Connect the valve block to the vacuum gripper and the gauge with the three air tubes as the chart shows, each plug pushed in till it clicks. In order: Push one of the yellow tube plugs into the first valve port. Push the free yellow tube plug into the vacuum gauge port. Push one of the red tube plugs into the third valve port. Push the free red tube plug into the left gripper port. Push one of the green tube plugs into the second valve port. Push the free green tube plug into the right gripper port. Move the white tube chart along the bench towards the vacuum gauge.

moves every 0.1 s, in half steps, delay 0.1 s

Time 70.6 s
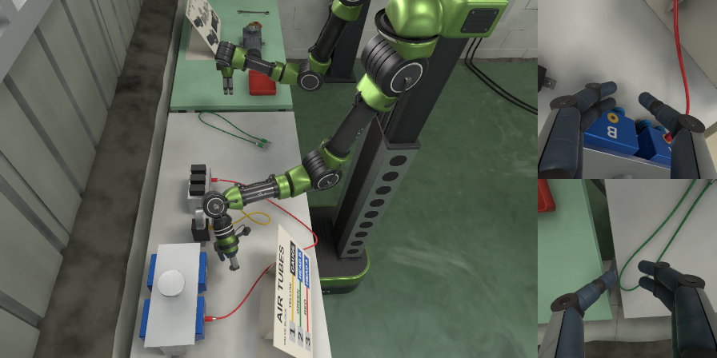C553 R463758574500600500507500400028t500477646i512522646m488522647e550714545 L477775376500600490556492417028t500523645i512478646m488478646e549712421

L530504667504456537500
L532504665509458547500
L533504663514456551500
L532504661524446546500
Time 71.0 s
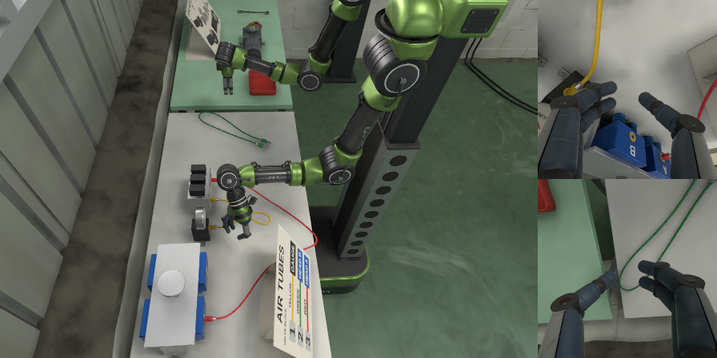C553 R463758574500600500507500400028t500477646i512522646m488522647e550715545 L481776404481598490576508435028t500523645i512478646m488479646e562716429

L531504658531436540500
L528506653538428530500
L526506648540424518500
L524504646542422508500
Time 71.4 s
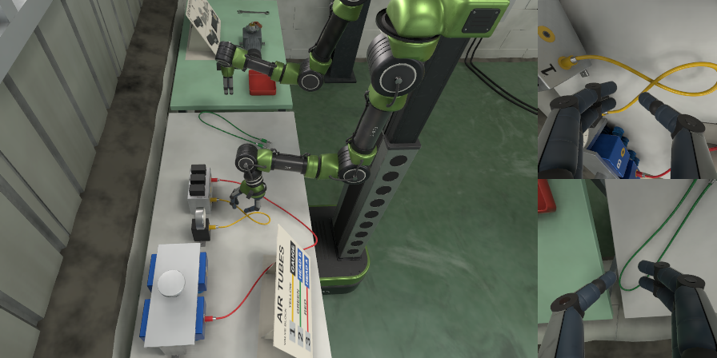C553 R464758574500600500507500400028t500477646i512522646m488522647e550714545 L485777430462592495589535469028t500523645i512478646m488479646e576717431

L522502645541422497500
L525504650537422485500
L526504654532424473500
L524502660523430463500
